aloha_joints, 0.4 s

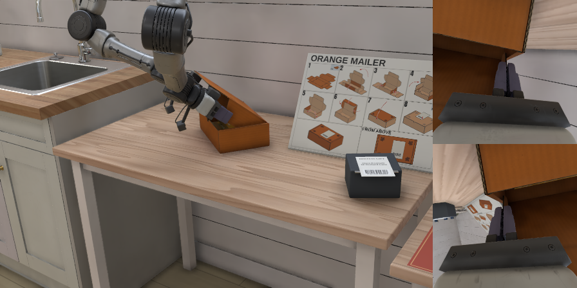R joints -40 31 -44 104 -73 -58 112, 103 -223 893, 75 -22 -63, 30 95 3, 2. L joints -27 11 -53 95 -68 -41 75, 165 -11 892, 75 -22 -63, 26 97 -2, 2. Torso joints 617. Base. Camera -692 -1498 1395, 48 80 -36, 85 -53 -6
[-0.478, 0.196, -0.928, 1.666, -1.192, -0.715, 1.311, 0.02, -0.696, 0.533, -0.776, 1.818, -1.279, -1.020, 1.946, 0.02, 0.617, 0.000, 0.000, 0.000]

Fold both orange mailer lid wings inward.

[-0.478, 0.197, -0.928, 1.667, -1.191, -0.715, 1.310, 0.14, -0.694, 0.535, -0.776, 1.821, -1.273, -1.016, 1.942, 0.00, 0.617, 0.000, 0.000, 0.000]
